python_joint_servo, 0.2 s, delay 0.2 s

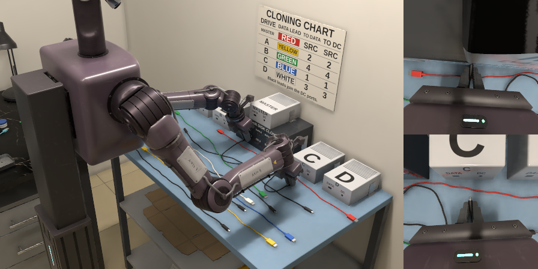R joints 23 19 -12 75 -45 -61 49, 627 -233 16, 42 4 -91, 9 -100 0, 10. L joints 39 3 -32 58 -25 -67 53, 676 57 39, 42 0 -91, 0 -100 0, 9. Torso joints 792. Base. Camera -398 -1091 995, 51 69 -52, 80 -60 -1
right.servo_j([0.407, 0.326, -0.205, 1.301, -0.785, -1.061, 0.862])
right.gripper.move(0.010)
left.servo_j([0.680, 0.044, -0.551, 1.019, -0.431, -1.171, 0.931])
left.gripper.move(0.009)
torso.move(0.792)
base.move(0.000, 0.000, 0.000)

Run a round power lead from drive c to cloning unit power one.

right.servo_j([0.419, 0.314, -0.175, 1.326, -0.820, -1.110, 0.886])
right.gripper.move(0.000)
left.servo_j([0.677, 0.045, -0.549, 1.026, -0.435, -1.176, 0.932])
left.gripper.move(0.000)
